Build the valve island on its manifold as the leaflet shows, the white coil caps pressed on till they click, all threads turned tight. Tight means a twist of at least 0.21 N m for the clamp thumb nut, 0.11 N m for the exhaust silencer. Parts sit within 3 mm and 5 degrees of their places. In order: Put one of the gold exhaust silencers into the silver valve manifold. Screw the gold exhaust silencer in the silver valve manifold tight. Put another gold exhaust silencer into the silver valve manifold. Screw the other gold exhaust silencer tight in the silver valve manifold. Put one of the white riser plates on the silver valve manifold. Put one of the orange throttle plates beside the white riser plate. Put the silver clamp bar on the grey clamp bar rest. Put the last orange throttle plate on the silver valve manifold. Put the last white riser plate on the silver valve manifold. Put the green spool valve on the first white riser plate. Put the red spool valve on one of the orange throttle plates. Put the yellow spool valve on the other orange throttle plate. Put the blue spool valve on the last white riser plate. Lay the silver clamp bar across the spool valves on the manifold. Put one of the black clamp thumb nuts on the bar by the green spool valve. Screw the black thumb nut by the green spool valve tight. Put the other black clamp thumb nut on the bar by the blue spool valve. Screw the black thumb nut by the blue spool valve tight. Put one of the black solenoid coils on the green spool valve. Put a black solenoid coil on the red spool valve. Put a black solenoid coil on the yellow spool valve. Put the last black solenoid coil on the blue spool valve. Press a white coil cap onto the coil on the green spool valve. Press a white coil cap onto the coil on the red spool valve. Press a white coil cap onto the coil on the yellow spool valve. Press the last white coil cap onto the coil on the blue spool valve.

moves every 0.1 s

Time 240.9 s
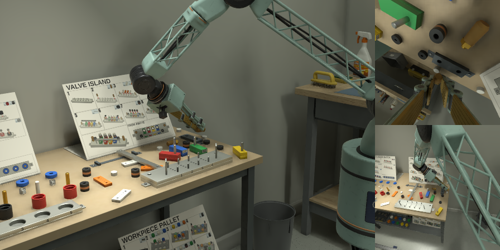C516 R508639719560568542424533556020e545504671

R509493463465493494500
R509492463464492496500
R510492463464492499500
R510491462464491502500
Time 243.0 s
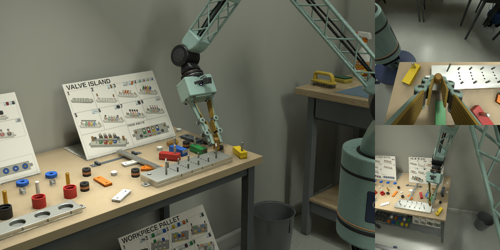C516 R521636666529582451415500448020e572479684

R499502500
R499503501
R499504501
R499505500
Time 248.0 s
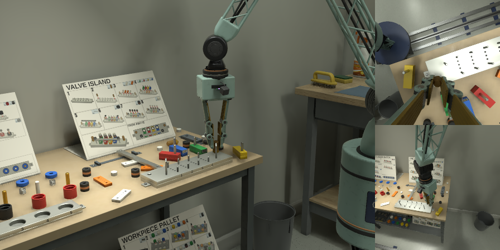C516 R523637662500600500401500483020e596460658

R500500501500542500500
R500500501500542500500
R501500501500542500500
R501500501500541500500
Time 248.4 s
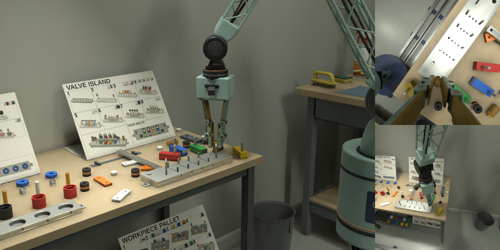C516 R523637662500600500410500544020e596460658

R501500501500541500500
R501500501500542500500
R501500501500542499500
R501500501500542499500
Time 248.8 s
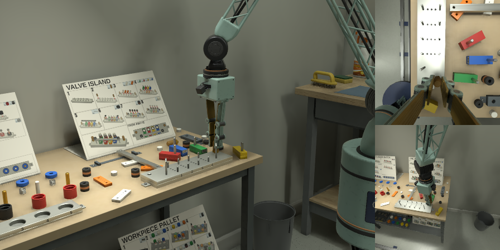C516 R523637662500600499451500587020e596460658

R501500501501541499500
R501500501500541500500
R501500501500541500500
R501500501500541500500
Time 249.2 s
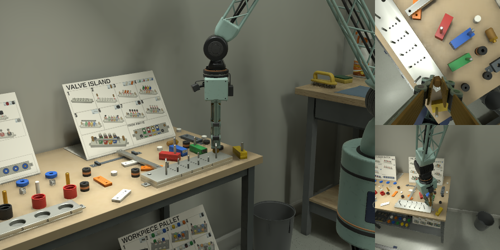C516 R523637662499600500509500600020e596459658

R501500500500541499500
R501500500500542499500
R501500500500542499500
R501500500500542500500
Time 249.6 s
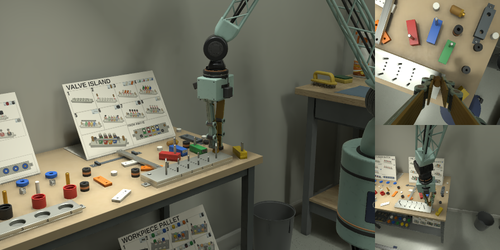C516 R523637662500600500565500576020e596460658

R501500500500541499500
R501500500500541499500
R501500500499541500500
R501500500500541500500
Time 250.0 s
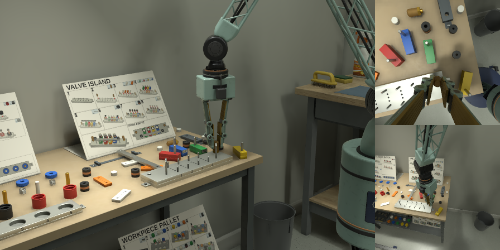C516 R523637662500600500597500525020e596460658

R500500500500541500500
R500500500500541500500
R500500500500541500500
R500500500500541500500
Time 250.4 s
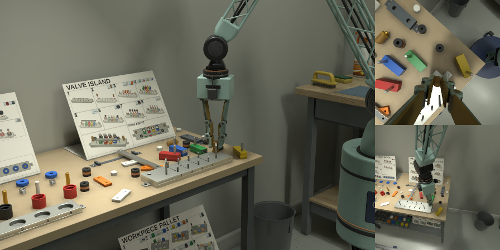C516 R523637662500600500594500465020e596460658

R500500500500541500500
R500500500500541500500
R500500500500541500500
R500500500500541500500
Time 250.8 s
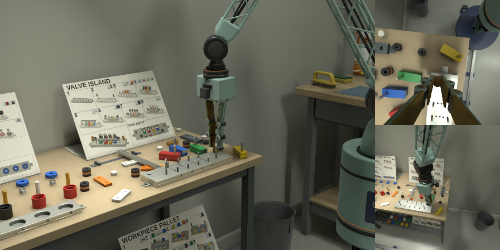C516 R523637662500600500557500418020e596460658

R500500500500541500500
R500500500500532500500
R500500501499516500500
hold
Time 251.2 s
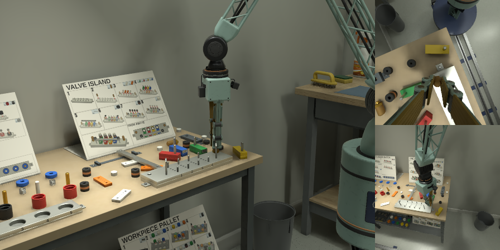C516 R523637662500600500516500401020e595460658

R500500500500500500500
hold
hold
hold
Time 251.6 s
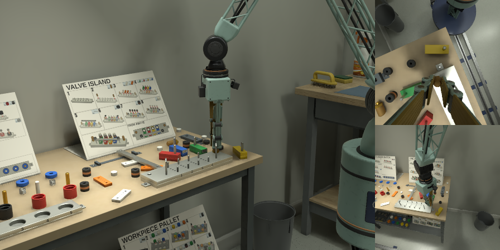C516 R523637662500600500516500401020e595460658

R500500500500500500510
hold
hold
hold
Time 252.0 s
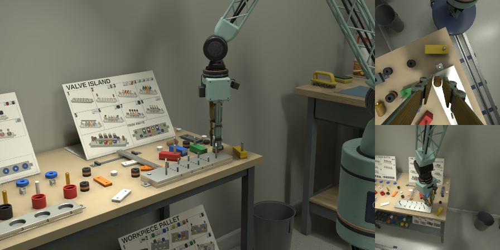C516 R523637662500600500516500401031e595460658

hold
hold
R500500500500490500500
R500500500500474500500
R500500500500462500500
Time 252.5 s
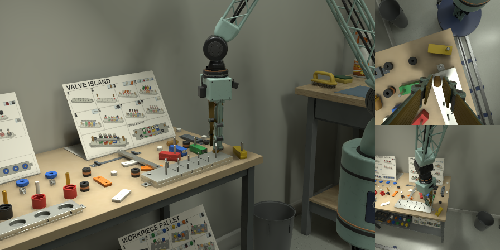C516 R523637662500600500532500405031e595460658

R500500500500459500500
R500500500500459500500
R500500500500459500500
R500500500500458500500
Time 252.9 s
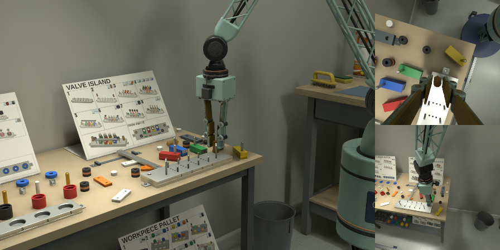C516 R523637662500600500576500435031e595460658

R500500500500458500500
R500500500500459500500
R500500500500459500500
R500500500500458500500
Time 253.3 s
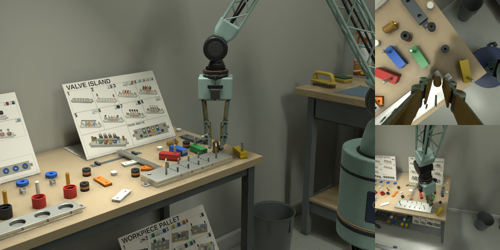C516 R523637662500600500600500499031e595460658

R500500500500458500500
R500500500500459500500
R500500501500459500500
R500500501500458500500
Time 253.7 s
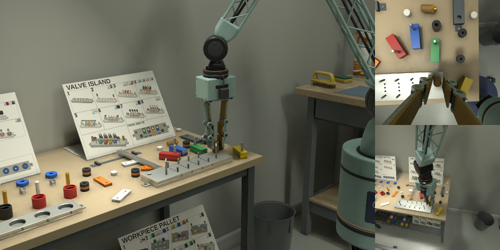C516 R523637662500600500586500551031e596460658

R500500500500458500500
R500500499500459500500
R500500500500459500500
R500500500500459500500
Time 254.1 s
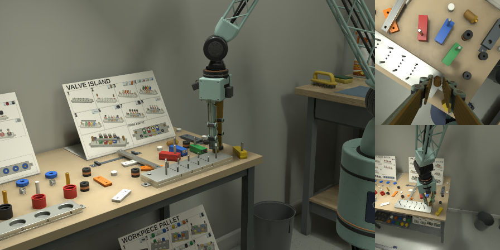C516 R523637662500600500534500594031e596460658

R500500500500459500500
R500500500500458500500
R500500500500458500500
R500500500500459500500
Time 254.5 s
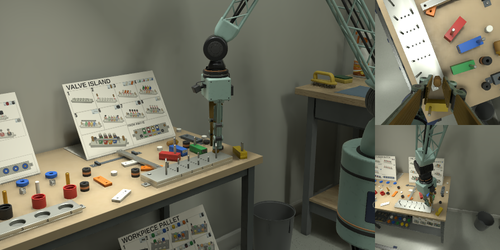C516 R523637662500600500473500596031e596460658

R500500500500459500500
R500500500500458500500
R500500500500459500500
R500500500500459500500
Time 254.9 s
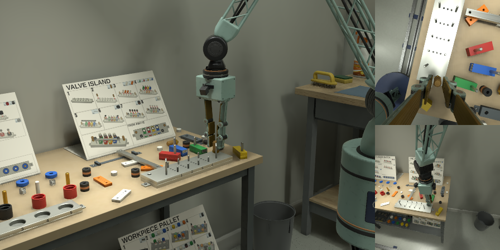C516 R523637662500600500422500563031e595460658

R500500500500458500500
R500500500500458500500
R500500500500459500500
R500500500500459500500
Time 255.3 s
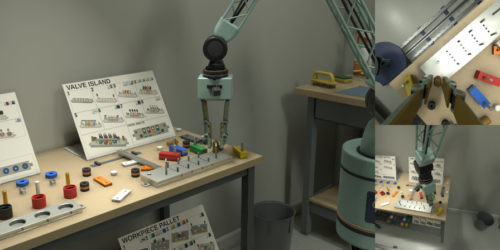C516 R523637662500600500401500514031e595460658

R500500500500458500500
R500500500500458500500
R500500500500459500500
R500500500500459500500
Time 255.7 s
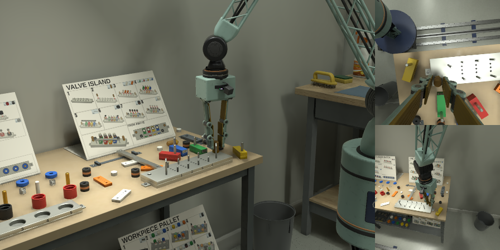C516 R523637662500600500411500454031e595460658

R500500500500459500500
R500500500500458500500
R500500500499459500500
R500500500499471500500
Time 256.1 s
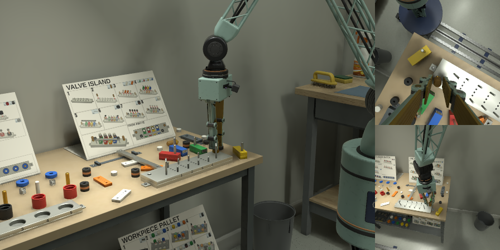C516 R523637662500600500454500411031e595460658

R500500501500487500500
hold
hold
R500500500500501500469
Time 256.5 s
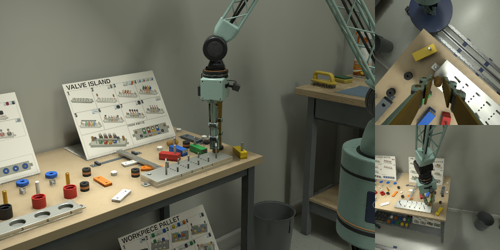C516 R523637663500600500472500404031e595460658

hold
hold
hold
hold
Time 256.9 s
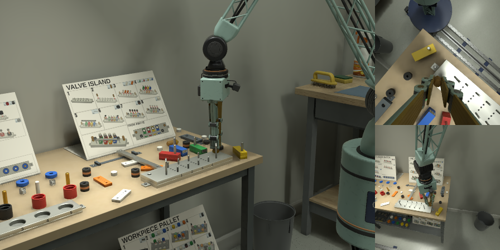C516 R523637662500600500472500404021e595460658

hold
R500500500500505500500
R500500500500521500500
R500500500500535500500
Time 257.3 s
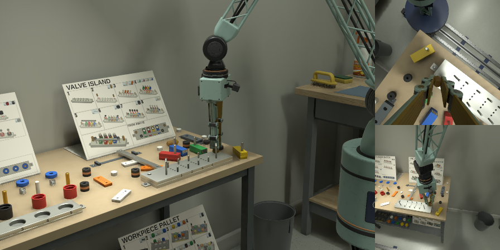C516 R523637662500600500460500409020e595460658

R500500501500541500500
R500500501500542500500
R500500501500542500500
R500500500500542500500
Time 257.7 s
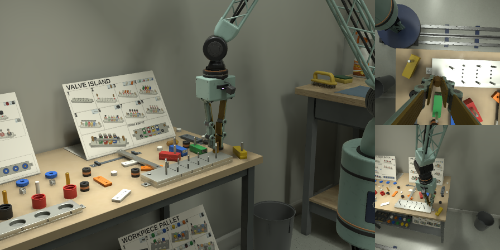C516 R523637662500600499414500449020e595460658

R500500500501542500500
R500500501500542500500
R500500501500542500500
R500500501500542500500
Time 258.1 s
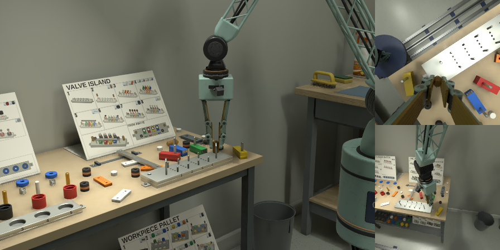C516 R523638662500600500400500500020e595460658

R500500500501542500500
R500500501500542500500
R500500501500542500500
R501500501500542500500
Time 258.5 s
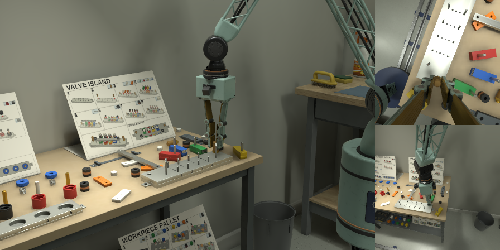C516 R523638662500600500424500565020e595460658

R501500501500542500500
R501500501500542500500
R500500500500542499500
R500500500500542499500
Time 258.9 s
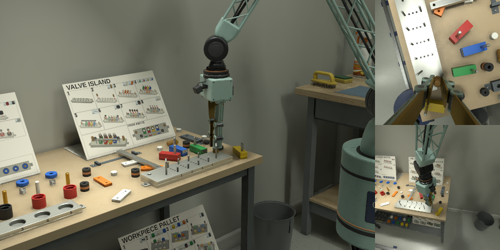C516 R523638662500600500476500597020e595460658

R501500501500543500500
R501500501500542500500
R501500501500542500500
R500500500500542499500
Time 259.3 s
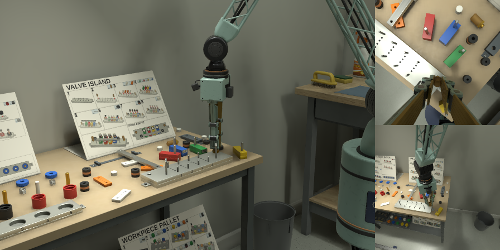C516 R523638662500600500537500593020e595460658

R501500500500542500500
R501500500500542500500
R501500501500542500500
R500500501500542499500
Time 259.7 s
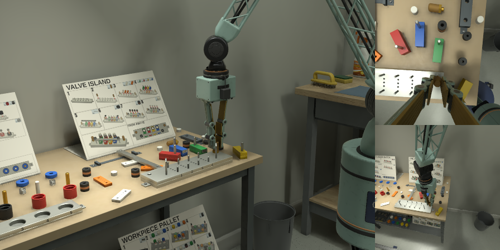C516 R523638662500600500585500553020e596460658

R500500500499542500500
R501500500500542500500
R501500500500542500500
R500500500500542500500
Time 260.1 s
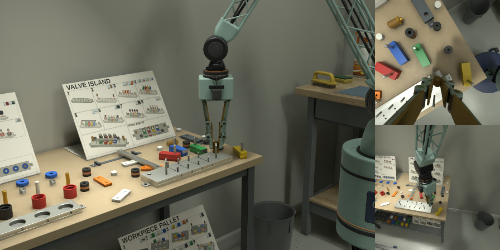C516 R523638662500600500600500494020e595460658

R500500500500542500500
R500500500500542499500
R500500500500542500500
R500500500500542500500
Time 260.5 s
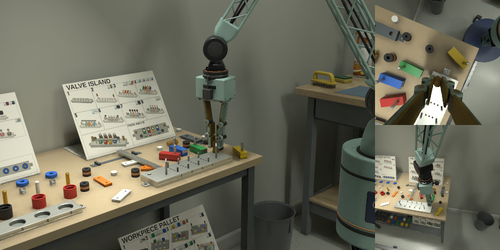C516 R523638662500600500582500443020e595460658

R500500500500542500500
R500500501500542500500
R500500501500541500500
R500500500500529500500
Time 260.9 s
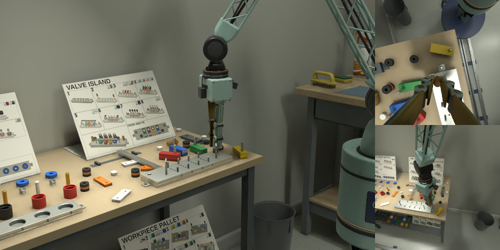C516 R523638662500600500533500406020e595460658

R500500500500513500500
hold
hold
R500500500500499500510
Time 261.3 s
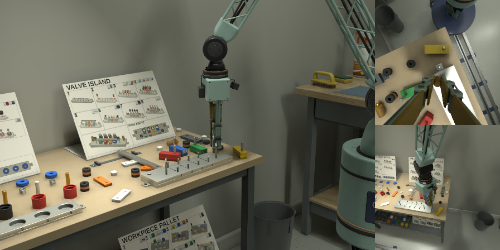C516 R523638662500600500514500401020e595460658

hold
hold
hold
R500500500500495500500
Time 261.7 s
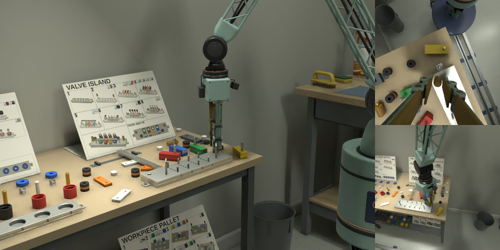C516 R523638662500600500515500401031e595460658

R500500500500480500500
R500500500500465500500
R500500500500458500500
R500500500500457500500
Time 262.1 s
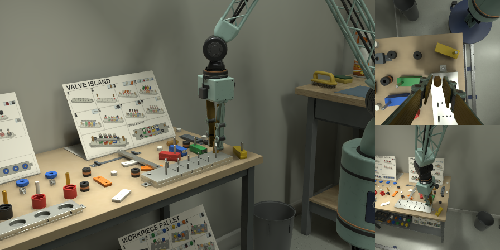C516 R523638662500600500555500417031e595460658

R500500500500458500500
R500500500500458500500
R500500500500458500500
R500500500500458500500
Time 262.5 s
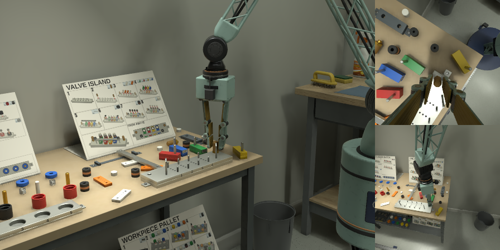C516 R523638662500600500590500457031e595460658

R500500500500458500500
R500500500500458500500
R501500500500458500500
R501500501500458500500
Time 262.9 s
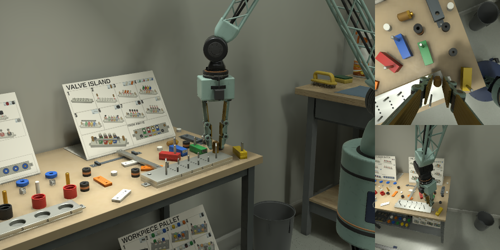C516 R523638662500600500598500518031e595460657

R500500501500458500500
R499500500500459500500
R500500499500458500500
R500500500500458500500
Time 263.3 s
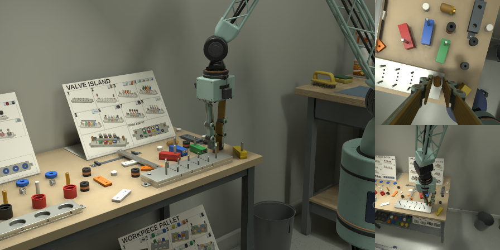C516 R523638662500600500563500577031e595460658

R500500500500458500500
R500500500500459500500
R500500500500458500500
R500500500500458500500
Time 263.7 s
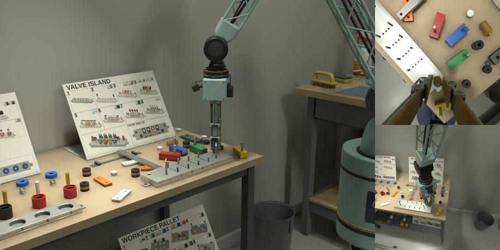C516 R523638662500600500506500600031e595460658

R500500500500458500500
R500500500500458500500
R500500500500458500500
R500500500500459500500
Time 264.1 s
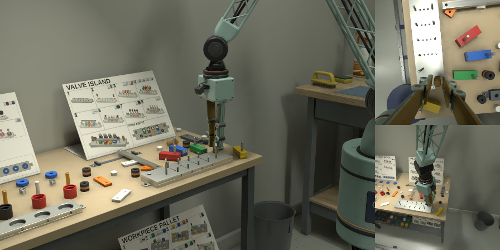C516 R523638662500600500447500585031e595460658

R500500500500458500500
R500500500500458500500
R500500500500458500500
R500500500500458500500
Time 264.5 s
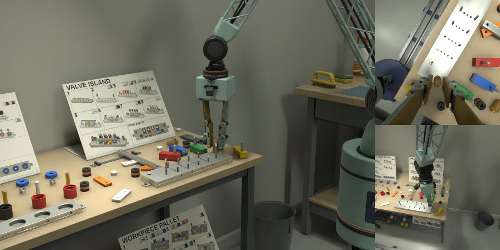C516 R523638662500600499407500538031e595460658

R500500500500458500500
R500500500500458500500
R500500500500458500500
R500500500500459500500
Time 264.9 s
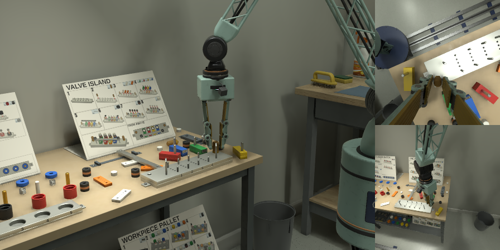C516 R523638662500600500401500484031e595460658

R500500500500458501500
R500500500500458501500
R500500500500458500500
R500500500500459500500
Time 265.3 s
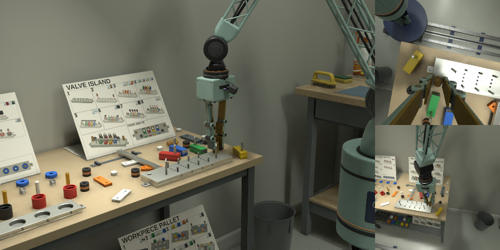C516 R523638662500600500435500424031e595460658

R500500500500459500500
R501500500500470500500
R500500500
R500500500500498500500
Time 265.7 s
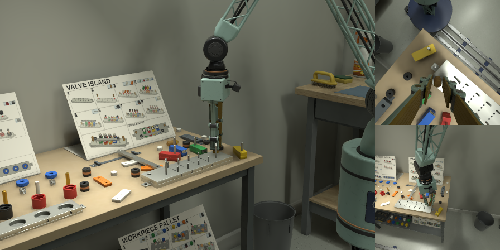C516 R523638662500600500472500404031e595460658

hold
R500500500500500500469
hold
hold
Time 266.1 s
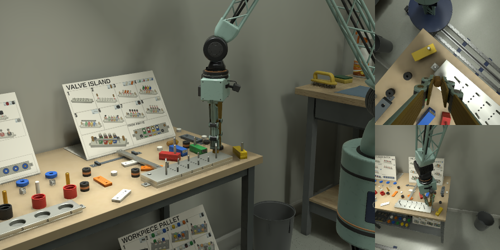C516 R523638662500600500472500404021e595460658

hold
R500500501500501500500
R500500501500513500500
R500500500500529500500
